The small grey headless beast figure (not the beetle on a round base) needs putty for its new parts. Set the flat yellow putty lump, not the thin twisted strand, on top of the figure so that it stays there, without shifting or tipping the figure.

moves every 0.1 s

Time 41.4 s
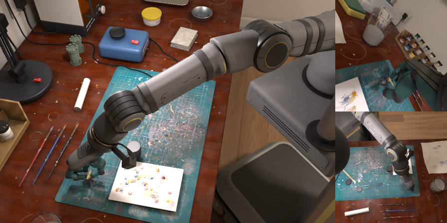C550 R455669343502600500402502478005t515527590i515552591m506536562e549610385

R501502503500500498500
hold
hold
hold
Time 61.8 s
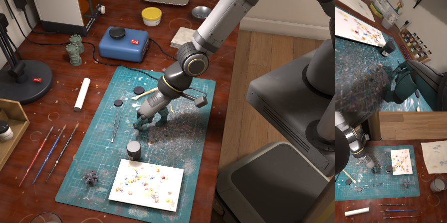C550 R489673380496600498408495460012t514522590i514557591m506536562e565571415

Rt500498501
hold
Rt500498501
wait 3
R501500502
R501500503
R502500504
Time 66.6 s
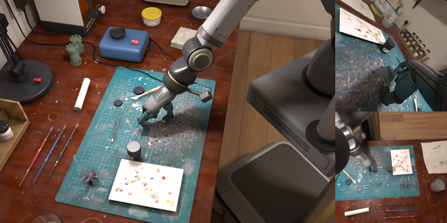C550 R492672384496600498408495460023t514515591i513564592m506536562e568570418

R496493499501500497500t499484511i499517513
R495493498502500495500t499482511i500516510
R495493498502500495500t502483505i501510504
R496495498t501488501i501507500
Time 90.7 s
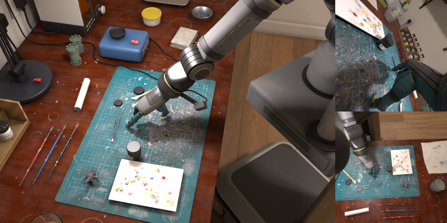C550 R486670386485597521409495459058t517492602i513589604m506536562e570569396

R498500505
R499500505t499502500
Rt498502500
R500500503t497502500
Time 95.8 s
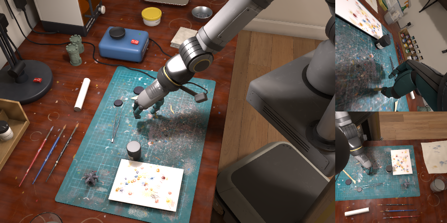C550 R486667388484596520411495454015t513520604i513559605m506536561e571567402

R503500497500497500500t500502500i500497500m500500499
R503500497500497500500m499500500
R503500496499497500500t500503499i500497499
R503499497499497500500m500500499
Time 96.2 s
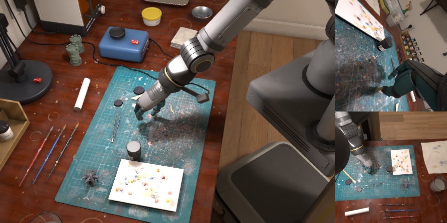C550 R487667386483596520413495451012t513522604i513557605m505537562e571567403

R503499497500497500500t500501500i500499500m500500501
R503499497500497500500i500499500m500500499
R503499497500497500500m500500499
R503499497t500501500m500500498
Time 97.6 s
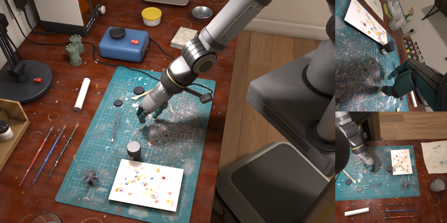C550 R488667384482597519416495446012t513522604i513557605m505536562e571567405

Rt500479502i499521502
Rt501473499i500521500
Rt501479497i501519497
Rt500487497
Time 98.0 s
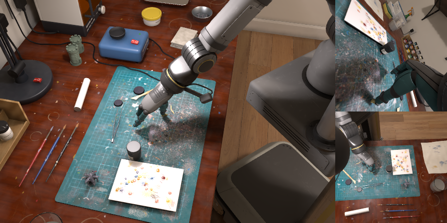C550 R488667384482597519416495446050t513496605i513579607m505536562e571567405

hold
Rt500497499i500507498
hold
hold
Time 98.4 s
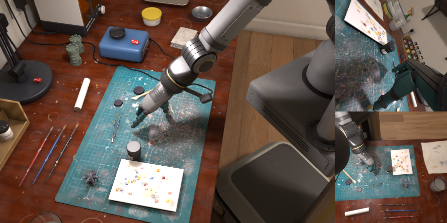C550 R488667384482597519416495446059t513490603i513587605m505536562e571567405

R500499500498500499500t500508500i500494499
R500498500496500498500t500512497i500488495
R499497500495500497500t500515491i500489493
R499496499495500497500t500513487i500490487
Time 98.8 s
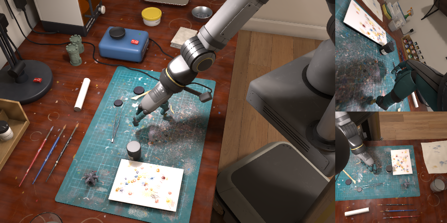C550 R488667384484597516416495446042t513502601i513576600m505536562e571567408

R498496499495500497500t500511490i500490491
R499497499495500497500t501511494i501489494
R498498499495500497500t501510498i501490499
R499498499495500497500t501512499i501489500
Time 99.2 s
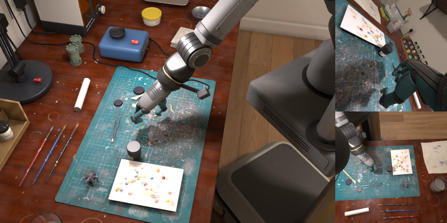C550 R488666383487599511415495447022t514516591i514563591m505536562e569568413

R499499499495500497500i501488500
R499499499495500497500i501495500
R499500499494500496500t501503500i501495500
R498500499494500497500t500502500i500499499
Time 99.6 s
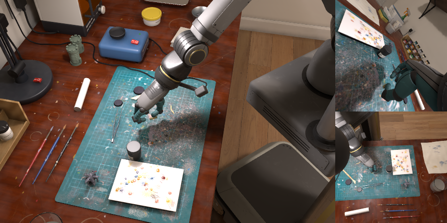C550 R487666382490599506415495447008t514525590i515554592m505536562e568570418

R499501499494500496500t499495500i500497499m500500499
R499501499495500497500t500498500i500498500m500501500
R499502499495500497500t500503500m500500501
R499503499495500497500t501504500m500500501
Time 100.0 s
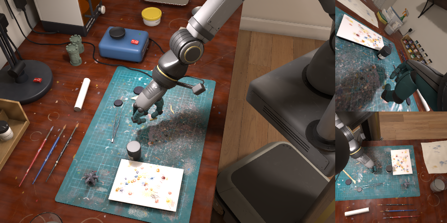C550 R487667381494600500415495447008t514524591i515551592m505537562e567572423

R499504500t500504500
Rt500500499i500498499m500500499
R500503500t500501500i499500500m500501500
R500502500t500500499i500499500m500500499
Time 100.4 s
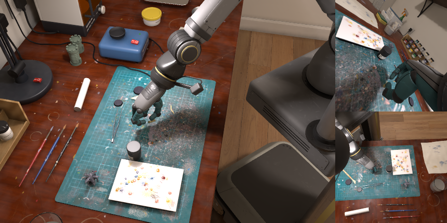C550 R487668381496600497415495448004t514527590i515550591m505537562e565574425

R500502500i500499500m500500499
Rt500501500i500501500m500500501
R501501501i500501500m500500501
hold
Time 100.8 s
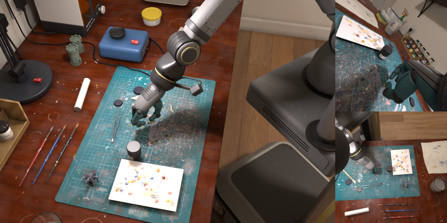C550 R487669381496600497415495447004t515527590i515551592m505537562e565574425

R501500501
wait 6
R501501501
R501503501499500501500
R501504501499500502500
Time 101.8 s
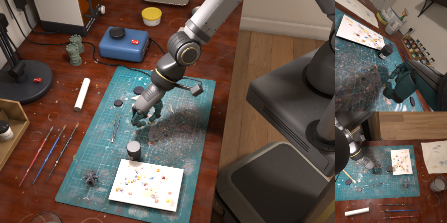C550 R487669381496600497415495448004t515528590i515551592m505537562e565574425

R502504502498500502500
R504504502498500502500
R505504502498500502500
R506503503499500502500
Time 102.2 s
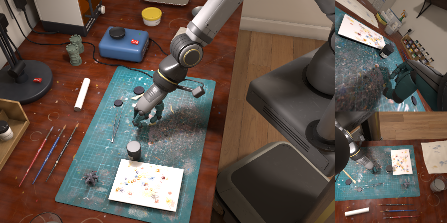C550 R488671381494600495415492448004t515528590i515551592m505537562e565575427

R506503503499500502500
R507502503
R507503503
R506502503
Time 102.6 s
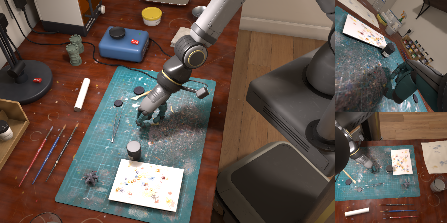C550 R489672382492600494415490448004t515528590i515551592m505537562e565575428

R507502503
R506501503
R506501502
R504500502
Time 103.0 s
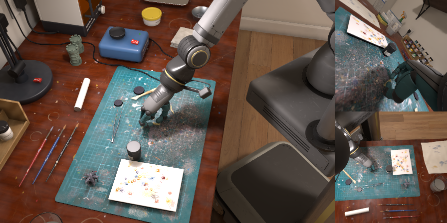C550 R491672383492600494415490448003t515528590i515551592m505537562e566574428

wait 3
R501500501
hold
R502501501
R503501501
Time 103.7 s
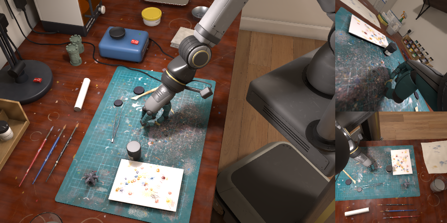C550 R492673383492600494415490448003t515528590i515551592m505537562e566574428

R504501502
R504500502
R504500503
R504499503
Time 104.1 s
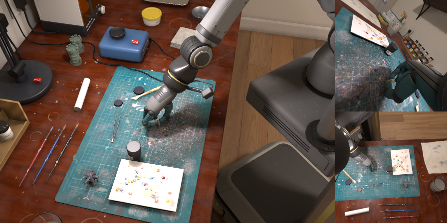C550 R493673383492600494415490448003t515528590i515551592m505537562e567574428

R505500504
R505499504
hold
hold
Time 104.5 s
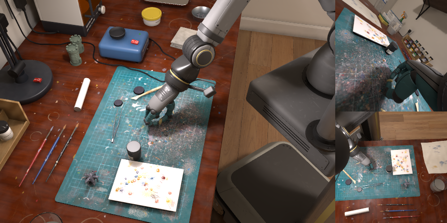C550 R494673384492600494415490448003t515528590i515551592m505537562e567573429

hold
hold
R502500501t499494501i499506500
hold
R503500502t500495500
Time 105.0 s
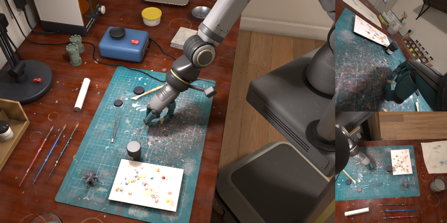C550 R494673384492600494415490448009t514524591i514555592m505537562e568573429

R503499502
R503499502
R503499502
R503500503
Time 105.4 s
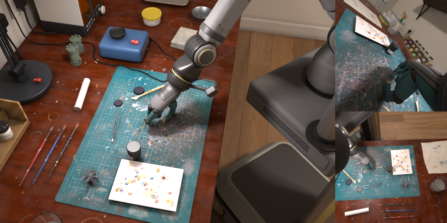C550 R495673385492600494415490448012t514522590i514557592m505537562e568573430

hold
R502499502
hold
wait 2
R500500502t500503500i500497500
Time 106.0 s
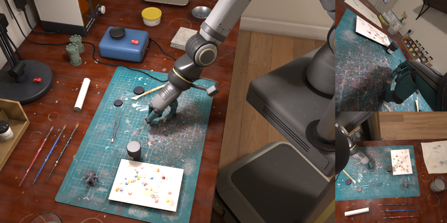C550 R496673385492600494415490448012t514522590i514557592m505537562e568573430

R500500503t500502499i500498499
R499500504501500499500m500500498
R499499504t500499500m499500500
R498499505t500499500i500499500m500500499
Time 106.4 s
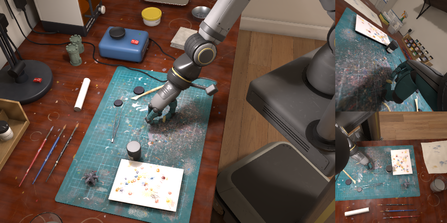C550 R495673386493600495415491448010t514524590i515555591m505537562e568573430

R498499505501500499500m500500499
R498500506i500499500m500500498
R499500506501500498500t500501500i500499500m500500498
R498500506i500500501m500500502
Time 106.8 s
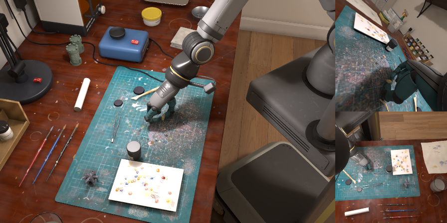C550 R495673388494600496415493448009t514524590i515554591m505537560e568574431

R498499505i500499500m500500501
R499499504t500501500i500499500m500500502
Rt500501500
Ri500499500m500500499
Rm500500501
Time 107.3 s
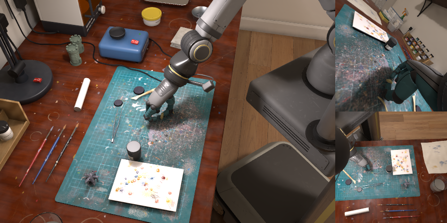C550 R494673389495600496415494448007t515525590i515553591m505536561e568574432

Rt500501500i500499500m500500499
Ri500500501m500500501
Rt500497500i500504500
R500498501t500496501
R500496500
R499493498t500498500
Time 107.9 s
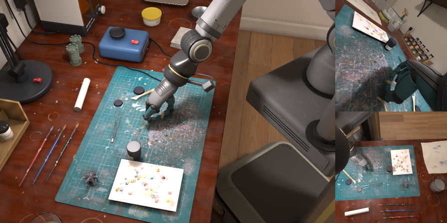C550 R494673389495600496415494448012t514522591i515557591m505536562e568574432

R497491495
R495490491
R493490488
R492491486i500501500
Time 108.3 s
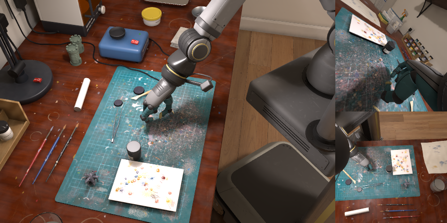C550 R493671386495600496415494448013t514521590i515557591m505536562e568573430

R491492485
R491494486
R492496488
R494497491500500500500
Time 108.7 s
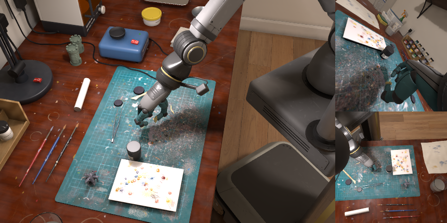C550 R489669381495600496415494448013t514521590i515558592m505536562e567573426

R496499494
R498499497
hold
hold
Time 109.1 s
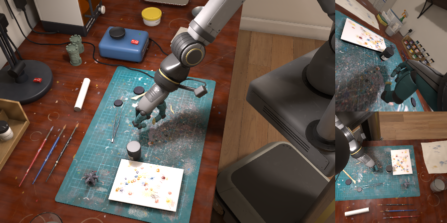C550 R489668380495600497415494448013t514521590i515558592m505536562e566573425

hold
R498498500t499497500i499503500
R497497500t499491501i499508500
R496497499499500501500t498488502i498513502
R496496499t499485508i499516509
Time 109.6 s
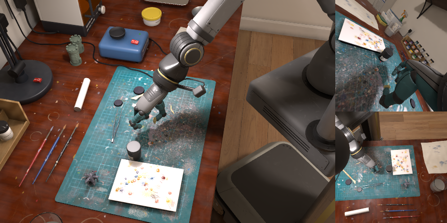C550 R488668379495600496415494448028t513512592i513568593m505536562e566573425

R495496499499500502500t499485512i499517513
R495496499499500502500t501482511i500514510
R495496499t501486505i501509503
R496496499499500502500t500492500i501506499
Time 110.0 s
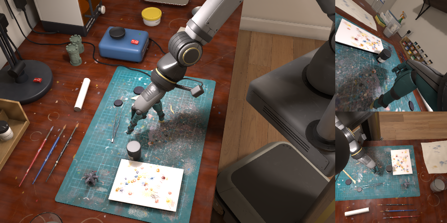C550 R486667379493600495415492448057t514492604i513586605m505536562e565574425

R495495499t499496499i500503499
R495496499499500502500
R495497499
R496498499499500502500
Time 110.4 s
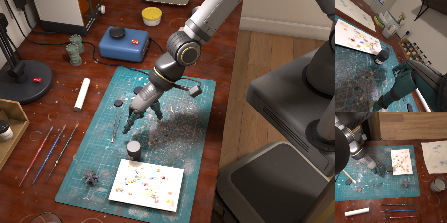C550 R484666378491599495415490448061t512489603i513589604m505536562e565574425

R496499499
R496499499498500502500
R495499499
R495499499
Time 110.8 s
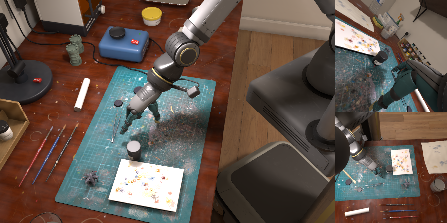C550 R483666378490599493416488448061t512489603i513589604m505536562e564575425

R495499499499500501500
R495499499499500502500
R496499499
R496500499499500502500
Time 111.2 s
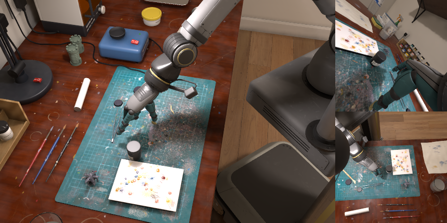C550 R481666377488599492416486448061t512489603i513589604m505536562e563576425

R495500499
R495500499499500502500
R495499499
R496499498499500502500
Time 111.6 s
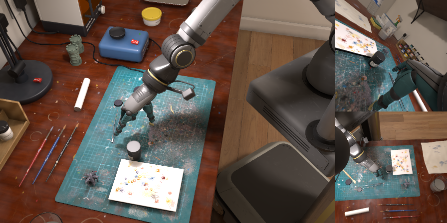C550 R479666377486599491416484448061t512489603i513589604m505536562e562577425

R497499499
hold
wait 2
R500500500
R499501499
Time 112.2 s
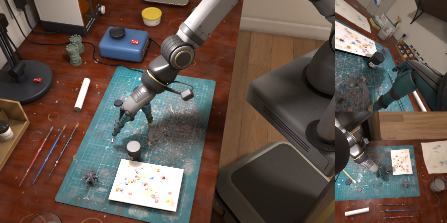C550 R478666376486599491416483448061t512489603i513589604m505536562e562577425

R497502499
R497502498
R497502499
R497502499
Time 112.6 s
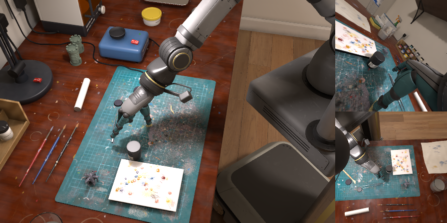C550 R477667375486599491416483448061t512489603i513589604m505536562e561578425

R497502499
R498502499
hold
R499501500
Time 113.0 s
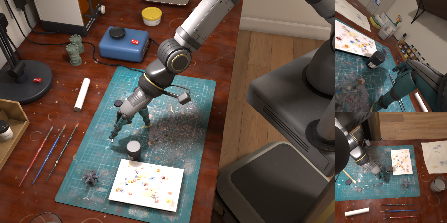C550 R477667375486599491416483448061t512489603i513589604m505536562e560579424

hold
hold
Rt501501500
hold
hold
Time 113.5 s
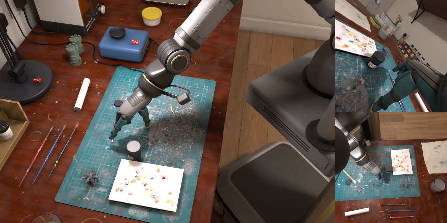C550 R476668375486599491416483448061t513489603i513589604m505536562e560579424

hold
hold
R501500501
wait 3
R500499500t499501500
R500498500
R500497500
hold
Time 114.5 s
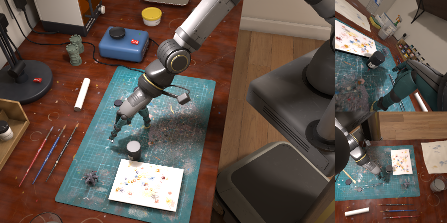C550 R476668375486599491416483448060t512490603i513589604m505536562e560579424

R500496501
R501496501t500499500
R501495501
R501495501
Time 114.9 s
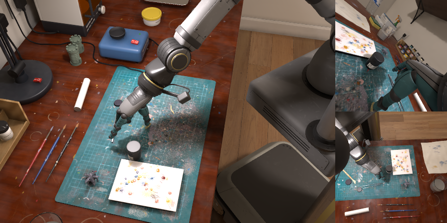C550 R476666375486599491416483448061t512489603i513589604m505536562e560579424

R500495501
hold
R500497500
hold
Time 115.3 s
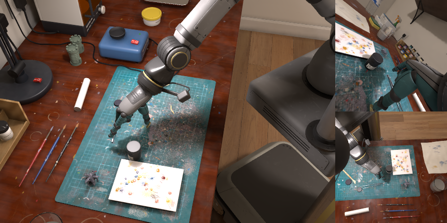C550 R476666375486599491416483448061t512489603i513589604m505536562e561578424

hold
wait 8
R503498502497500504500
R504496503494500508500
R506495505492500512500
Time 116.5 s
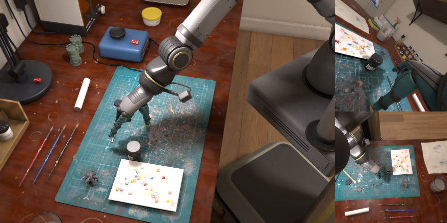C550 R477665375482598489417479449061t512489603i513589604m505536562e561578426

R507495506491500514500
R508495506490500516500
R509495506490500516500
R509495506489500517500
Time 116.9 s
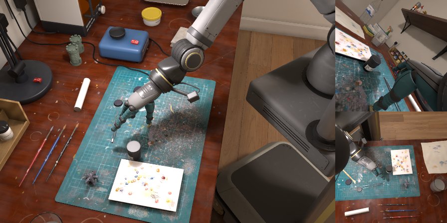C550 R478664376467592480421461452061t512489603i513589604m505536562e563580433

R509495506489500516500
R509496505490500516500e501513520
R509496505491500514500
R508497504492500512500
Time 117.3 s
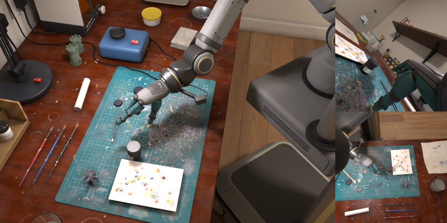C550 R480662377452583470430444457061t512489603i513589604m505536562e564583440

R506498504494500509500
hold
hold
hold
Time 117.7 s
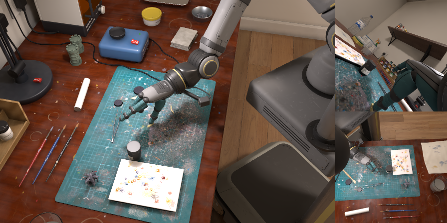C550 R481661378446577466434436460061t512489603i513589604m505536562e564586443

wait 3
R501500501
hold
R502501502
R503500502
R503500502
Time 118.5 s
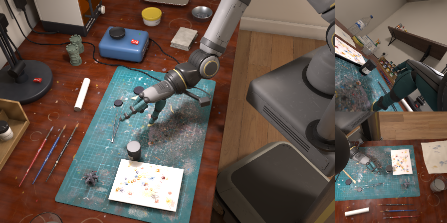C550 R482662378446577466434436460061t512489603i513589604m505536562e564586443

R503499502
R503499503t501500500
R504499503
R504499503
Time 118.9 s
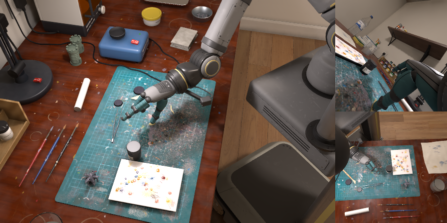C550 R483662379446577466434436460060t513490603i513589604m505536562e565586444

R504499503
hold
R503499502
R502500501
